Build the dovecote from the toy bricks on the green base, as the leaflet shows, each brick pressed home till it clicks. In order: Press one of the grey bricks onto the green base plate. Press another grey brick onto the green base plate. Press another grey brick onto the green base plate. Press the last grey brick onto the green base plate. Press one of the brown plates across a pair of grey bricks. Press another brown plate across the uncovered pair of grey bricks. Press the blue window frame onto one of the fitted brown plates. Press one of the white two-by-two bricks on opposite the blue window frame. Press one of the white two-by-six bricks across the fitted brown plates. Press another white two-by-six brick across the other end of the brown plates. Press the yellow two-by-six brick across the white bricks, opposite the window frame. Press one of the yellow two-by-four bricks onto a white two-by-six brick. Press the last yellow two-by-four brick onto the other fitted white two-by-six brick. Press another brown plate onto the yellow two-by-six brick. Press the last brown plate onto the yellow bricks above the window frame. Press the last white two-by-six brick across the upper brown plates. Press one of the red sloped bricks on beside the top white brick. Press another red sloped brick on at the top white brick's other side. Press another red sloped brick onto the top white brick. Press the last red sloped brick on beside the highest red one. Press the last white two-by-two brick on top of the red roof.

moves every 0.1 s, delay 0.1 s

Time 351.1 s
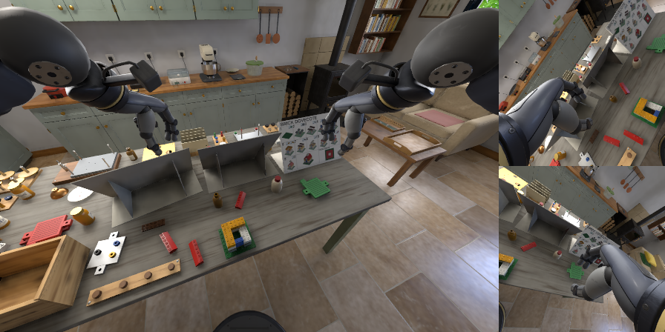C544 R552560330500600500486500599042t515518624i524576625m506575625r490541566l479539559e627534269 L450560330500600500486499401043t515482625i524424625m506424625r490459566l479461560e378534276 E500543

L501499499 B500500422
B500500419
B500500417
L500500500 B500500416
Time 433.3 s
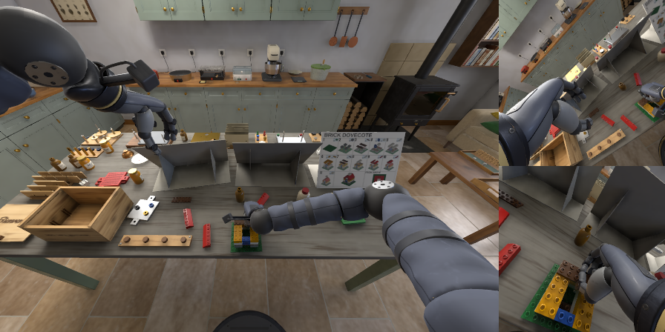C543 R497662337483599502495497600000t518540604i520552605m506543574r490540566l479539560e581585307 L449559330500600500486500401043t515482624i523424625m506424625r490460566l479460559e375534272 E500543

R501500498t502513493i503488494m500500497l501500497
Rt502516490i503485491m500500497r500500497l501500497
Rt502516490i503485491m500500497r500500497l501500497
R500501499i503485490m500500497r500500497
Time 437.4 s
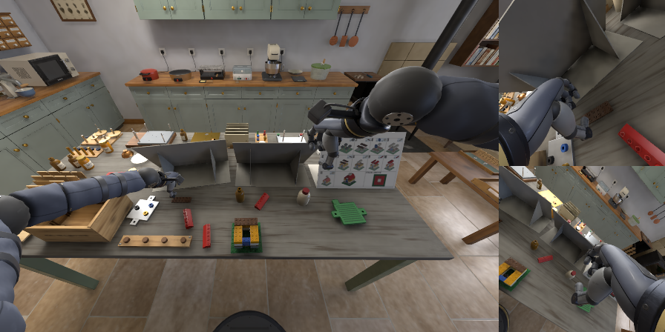C544 R547567331498600501486499599026t516518607i516576607m507543574r490540566l479539559e625535275 L414662373500600499500499400027t516482606i516424607m506456574r490460566l478461559e384574287 E500543

R517472498 L500522503501499499500e509513505
R507489499 L500509501
R501499500
hold
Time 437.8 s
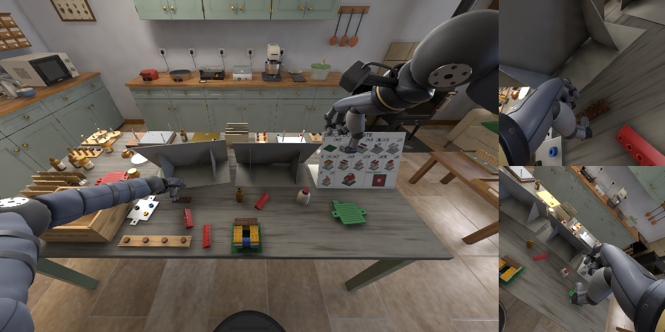C544 R552560330500600500486500599026t516518607i516576607m507543574r490540566l479539559e626533272 L414669374500600500501500400027t516482606i516424607m506456574r490460566l478461559e387577288 E500543

hold
hold
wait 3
L500508500
L500517500500500501500
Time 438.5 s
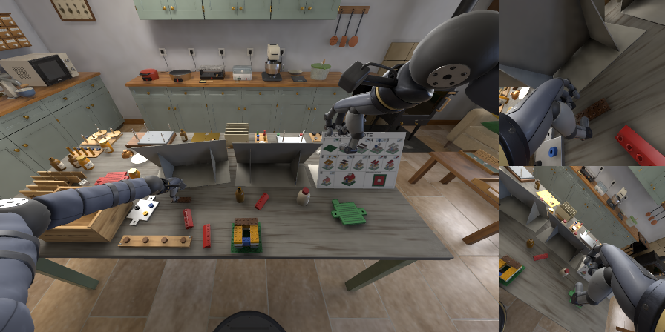C544 R551560330500600500486500599026t516518607i516576607m507543574r490540566l479539559e626533272 L414669374501600500501500400027t516482606i516424607m506456574r490460566l478461559e387578288 E500543

L500522500
L499521500
L499519499
L500515499t501496500i500504501
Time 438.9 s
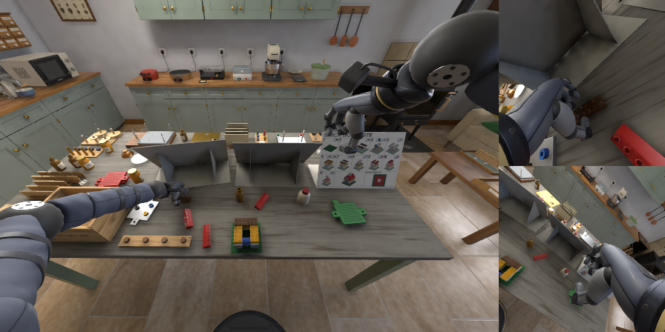C544 R551560330500600500486500599026t516518607i516576607m507543574r490540566l479539559e626533272 L413677374500600500501500400027t516482606i516424607m506456574r490460566l478461559e390582289 E500543

L500509500t501495500
Li501505500
L500501500i501505500
Lt500499500i500505500
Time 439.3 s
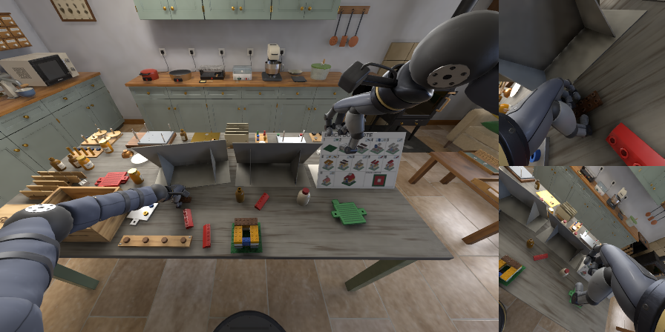C544 R551560330500600500486500599026t516518607i516576607m507543574r490540566l479539559e626533272 L413681374500600500501500400020t517478606i517429608m506456574r490460566l478461559e392585289 E500543

Lt500499500i500505500
Lt500497500i500505500
Lt500499500i500500501
Lt500497499i500503499r500500499
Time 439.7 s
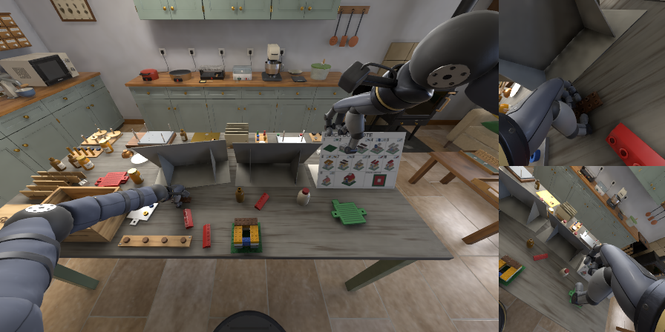C544 R551560330500600500486500599026t516518607i516576607m507543574r490540566l479539559e626533272 L413681374500600500501500400017t516476607i517433608m506456574r490460566l478461559e392585289 E500543

Lt501494498i501506497m500500497r500500497l501500497
Lt501492497i502509496
Lm500500497r500500497
Lt501491497i502511496m500500497r500500497l501500498
L500498500m500500497l501500498
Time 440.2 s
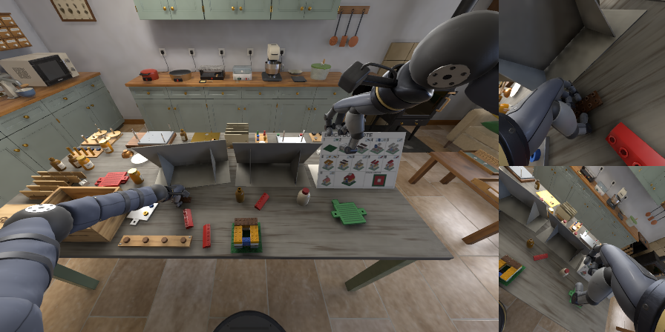C544 R551560330500600500486500599026t516518607i516576607m507543574r490540566l479539559e626533272 L413681374500600500501500400016t517475606i518433608m506456571r490460563l479461556e392585289 E500543

L501486500m500500497r500500497l500500498
L504471498m500500497r500500497l500500498
L515461490500499499500e482478492
L527459481m500500497r500499497l500499498
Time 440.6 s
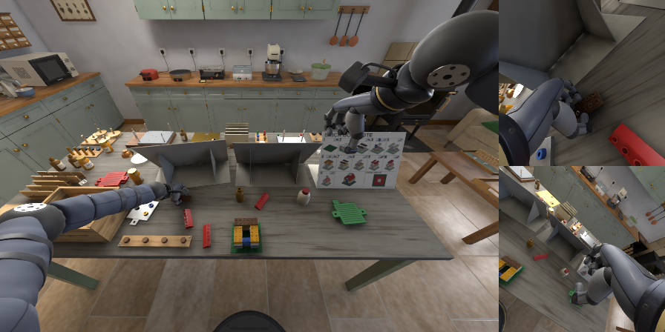C544 R551560330500600500486500599026t516518607i516576607m507543574r490540566l479539559e626533272 L415673373500600500501500400015t517475607i518433608m506456567r490460559l479461554e387579287 E500543

L538463475
L544469471500500499500
L548476469m500499498r499499499l500499499
L549481468e502498503
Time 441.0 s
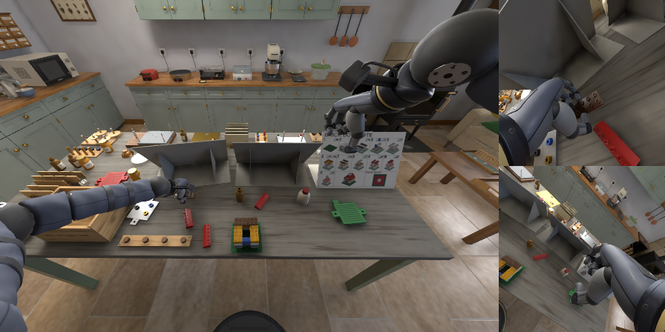C544 R551560330500600500486500599026t516518607i516576607m507543574r490540566l479539559e626533272 L429659364501600501502501400015t517475607i518433608m506456564r490459557l479460552e382575284 E500543

L551485467499500499500e507500508
L552487466r500498499l500499499e510504510
L552489466499500499500e514508513
L552491466e519511516
